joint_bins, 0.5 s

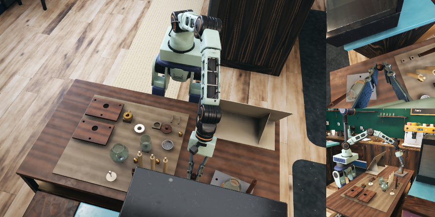R joints -29 56 -18 63 6 39 22, 754 205 1020, 44 -3 -90, -7 -100 0, 18. Torso joints 446. Base. Camera 1266 191 2060, -61 -14 -78, -24 97 1

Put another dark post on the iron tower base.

118 156 149 85 123 135 104 0 128 128 128 128
